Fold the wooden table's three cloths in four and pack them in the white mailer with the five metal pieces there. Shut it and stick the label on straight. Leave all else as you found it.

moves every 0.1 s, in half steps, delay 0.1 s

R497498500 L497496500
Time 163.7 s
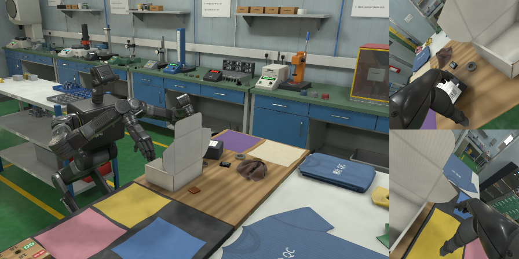C522 R447658577500600500576500435096t515488623i521606624m504606625r487607622l472604602e363646567 L504683685500600500424500565096t515512623i521394624m504394625r487393622l472396602e472679764

R488504521 L495484497
R473514552 L490462493
R461522577e489500495 L485444490e522476472
R456524584e486486495 L484438489e524462476
R455524586e487470498 L485436487e524454480
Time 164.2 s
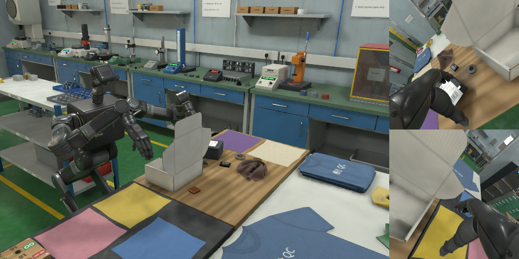C522 R443661587500600500576500435096t515488623i521606624m504606625r487607622l472604602e362647567 L502676684500600500424500565096t515512623i521394624m504394625r487393622l472396602e474677761

R455524588e490462500 L485438487e523452482
R466520566e493464503 L489452492e515464486
R480510535 L492474497e507482493
hold
hold
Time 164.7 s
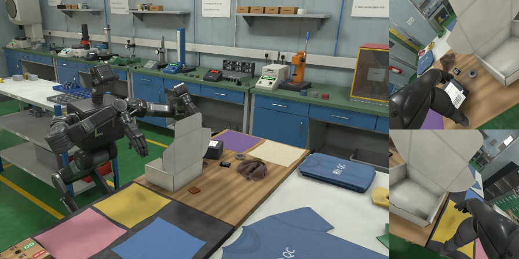C522 R436666602500600500576500435096t515488623i521606624m504606625r487607622l472604602e360639567 L500666682500600500424500565096t515512623i521394624m504394625r487393622l472396602e479668757

L498496499
hold
hold
R497496500 L496496499
R494496501 L496494499
hold
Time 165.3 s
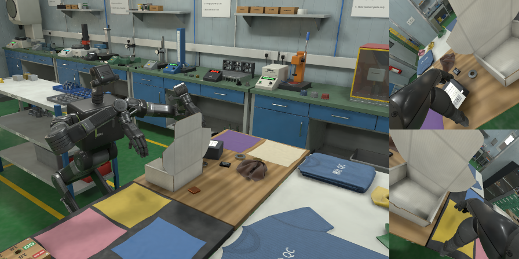C522 R436666602500600500576500435096t515488623i521606624m504606625r487607622l472604602e360640567 L500666682500600500424500565096t515512623i521394624m504394625r487393622l472396602e479668757

hold
hold
R498498499
B500504500
B501510500
B501517500
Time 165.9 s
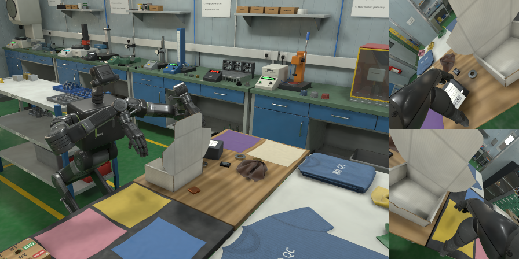C522 R436666602500600500576500435096t515488623i521606624m504606625r487607622l472604602e360639567 L500665682500600500424500565096t515512623i521394624m504394625r487393622l472396602e479668757

B501524500
B502532500
B502539499
B503545499
B503550499
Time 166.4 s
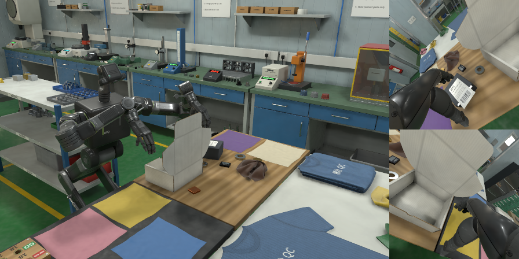C522 R446666613500600500576500435096t515488623i521606624m504606625r487607622l472604602e372639581 L511665693500600500424500565096t515512623i521394624m504394625r488393622l472396602e492668770

B503555500
B503560500
B503563500
B504566499
B504568499
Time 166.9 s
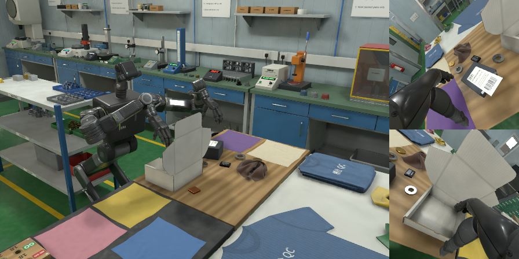C522 R467666635500600500576500435096t515488623i521606624m504606625r487607622l472604602e393639603 L531665715500600500424500565096t515512623i521394624m504394625r488393622l472396602e513668792

B504571499
B504571500
B504571499
B504570499
B504568499
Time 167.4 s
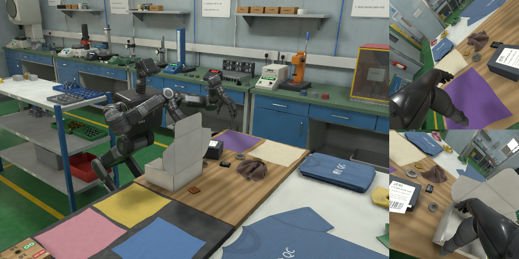C522 R489666658500600500576500435096t515488623i521606624m504606625r487607622l472604602e413639624 L554665738500600500424500565096t515512623i521394624m504394625r487393622l472396602e533668813

B504565500
B504562500
B503558499
B503553499
B502547500
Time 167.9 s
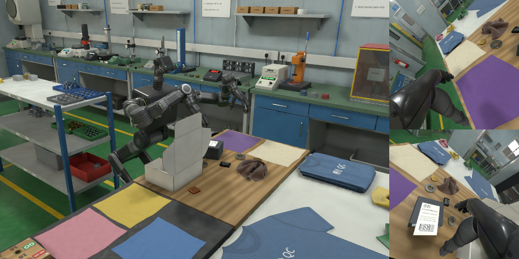C522 R512666682500600500576500435096t515488623i521606624m504606625r487607622l472604602e435639648 L577666762500600500424500565096t515512623i521394624m504394625r487393622l472396602e556668836

B502542500
B502535500
B502529499
B501521500
B501514500
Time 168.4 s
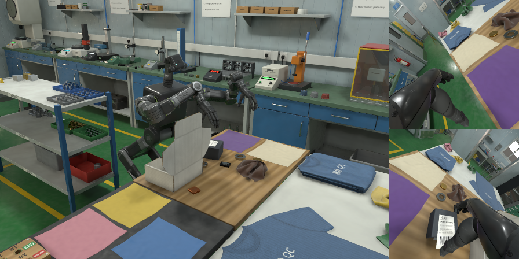C522 R526666697500600500576500435096t515488623i521606624m504606625r487607622l472604602e449639662 L591665776500600500424500565096t515512623i521394624m504394625r487393622l472396602e570668851

B501507500
hold
hold
hold
hold
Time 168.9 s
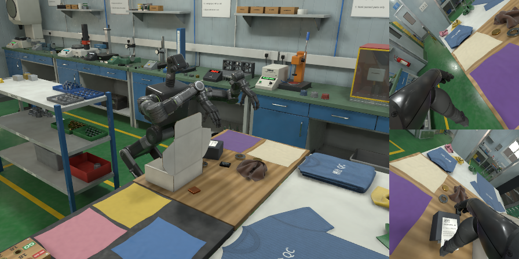C522 R528666699500600500576500435096t515488623i521606624m504606625r487607622l472604602e452640665 L593665778500600500424500565096t515512623i521394624m504394625r488393622l472396602e573668853

hold
hold
hold
hold
R497500500 L497500500
Re497496500 Le494494505
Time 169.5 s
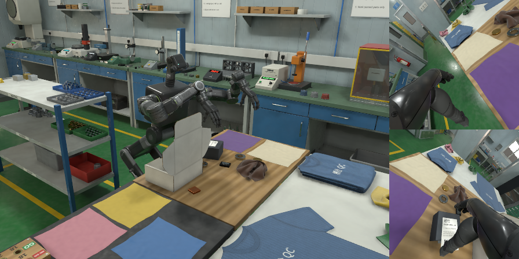C522 R528666699500600500576500435096t515488623i521606624m504606625r487607622l472604602e452639665 L593665779500600500424500565096t515512623i521394624m504394625r487393622l472396602e573668854

R497502500e493490503 L498500499e489488512
Re489484505 Le484478516
Re487482505 L496500499e482476519
Re487478505 Le481472521
Re487478505 Le481472521
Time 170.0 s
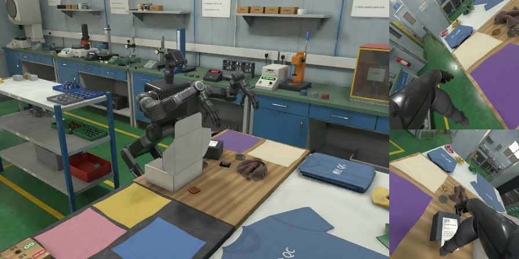C522 R528666700500600500576500435096t515488623i521606624m504606625r487607622l472604602e450637666 L593666779500600500424500565096t515512623i521394624m504394625r487393622l472396602e570665857

Re488478506 Le479470520
R498498499e487474508 Le479468520
Re488474506 L497496500e480468518
R496498499e489478505 Le484472516
R496498499e492484504 Le486476512
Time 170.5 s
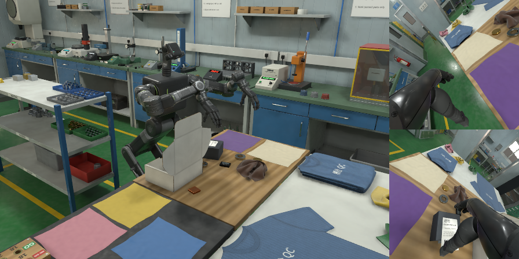C522 R528666699500600500576500435096t515488623i521606624m504606625r487607622l472604602e447631668 L593665779500600500424500565096t515512623i521394624m504394625r488393622l472396602e566657861

Re495486504
L497494500
R497498500 L496496499
hold
hold
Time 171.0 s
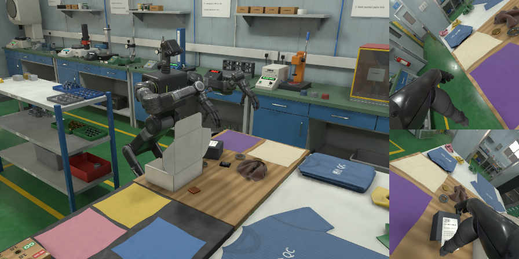C522 R528666699500600500576500435096t515488623i521606624m504606625r487607622l472604602e446628668 L593666779500600500424500565096t515512623i521394624m504394625r487393622l472396602e564654863

hold
L497496500
R497498500501500498500
R500500507506500499500
R504506515514502498500
R508510527521502495500e502506501
R510514534528502495500e500508500
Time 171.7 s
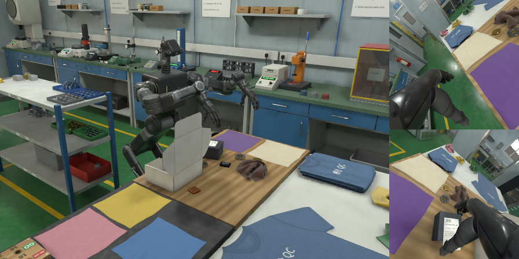C522 R529666701500600504575502434096t515488623i521606624m504606625r487607622l472604602e446629668 L593666779500600500424500565096t515512623i521394624m504394625r487393622l472396602e564654863

R512514545536504494500e500510500
R515516555546508493500e500516500
R520512565555510492500e502518501
R522508569562514492500e497520500
R525502576571518493500e497526500
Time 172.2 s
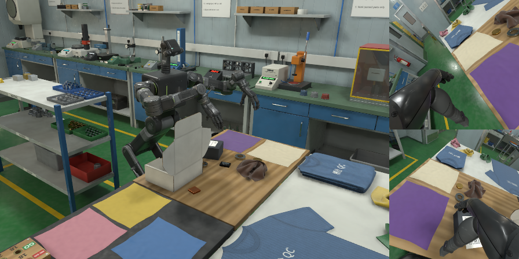C522 R534670715508592539572522435096t515488623i521606624m504606625r487607622l472604602e447633668 L593665779500600500424500565096t515512623i521394624m504394625r487393622l472396602e564654863

R527490577579522494500e499528502
R531478578587526495500e499532502
R536464571594532498500e497532500
R541452560601536502500e498534503
R544442545609540505500e498536503
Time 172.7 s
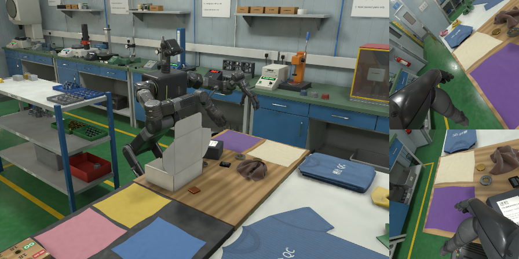C522 R542666733522553582563556446096t515488623i521606624m504606625r487607622l472604602e447638669 L593666779500600500424500565096t515512623i521394624m504394625r487393622l472396602e564654863

R547430530614542509500e497536505
R545424519617542514500e498536506
R542420513621540519500e504534508
R536422511623534523500e510532510
R528428512625530527500e514528512
